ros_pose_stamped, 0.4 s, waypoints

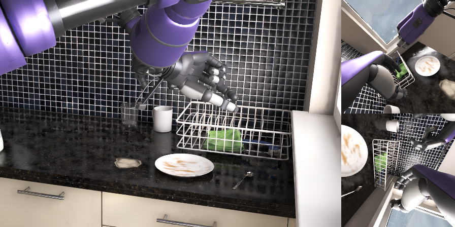R 911 -59 250, 73 -49 -47, 57 82 2, 59, tips 26 39 218, 41 124 219, 11 125 219, -17 70 115, -37 68 104. L 840 266 256, 8 -5 -99, -69 72 -10, 80, tips 26 -29 218, 42 -135 219, 11 -135 220, -18 -70 116, -37 -68 105. Camera -12 -1170 614, 52 81 -27, 85 -53 4
right_pose: {position: {x: 0.9112, y: -0.0586, z: 0.2497}, orientation: {x: 0.260, y: 0.817, z: -0.145, w: 0.494}}
right_gripper: {position: 0.0591}
right_thumb: {thumb_x: 0.0261, thumb_y: 0.0393, thumb_z: 0.2180}
right_index: {index_x: 0.0412, index_y: 0.1245, index_z: 0.2194}
right_middle: {middle_x: 0.0111, middle_y: 0.1247, middle_z: 0.2190}
right_ring: {ring_x: -0.0172, ring_y: 0.0704, ring_z: 0.1153}
right_little: {little_x: -0.0372, little_y: 0.0685, little_z: 0.1042}
left_pose: {position: {x: 0.8400, y: 0.2661, z: 0.2564}, orientation: {x: -0.375, y: 0.926, z: -0.041, w: 0.029}}
left_gripper: {position: 0.0801}
left_thumb: {thumb_x: 0.0263, thumb_y: -0.0288, thumb_z: 0.2177}
left_index: {index_x: 0.0417, index_y: -0.1352, index_z: 0.2194}
left_middle: {middle_x: 0.0111, middle_y: -0.1351, middle_z: 0.2196}
left_ring: {ring_x: -0.0175, ring_y: -0.0702, ring_z: 0.1158}
left_little: {little_x: -0.0373, little_y: -0.0683, little_z: 0.1047}

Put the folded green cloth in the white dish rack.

right_pose: {position: {x: 0.9123, y: -0.0602, z: 0.2507}, orientation: {x: 0.262, y: 0.815, z: -0.148, w: 0.495}}
right_thumb: {thumb_x: 0.0263, thumb_y: 0.0392, thumb_z: 0.2180}
right_index: {index_x: 0.0412, index_y: 0.1246, index_z: 0.2194}
right_middle: {middle_x: 0.0111, middle_y: 0.1248, middle_z: 0.2190}
right_ring: {ring_x: -0.0177, ring_y: 0.0709, ring_z: 0.1145}
right_little: {little_x: -0.0368, little_y: 0.0682, little_z: 0.1041}
left_pose: {position: {x: 0.8365, y: 0.2674, z: 0.2560}, orientation: {x: -0.383, y: 0.923, z: -0.033, w: 0.011}}
left_thumb: {thumb_x: 0.0267, thumb_y: -0.0288, thumb_z: 0.2177}
left_middle: {middle_x: 0.0111, middle_y: -0.1352, middle_z: 0.2196}
left_ring: {ring_x: -0.0176, ring_y: -0.0702, ring_z: 0.1160}
left_little: {little_x: -0.0369, little_y: -0.0683, little_z: 0.1047}
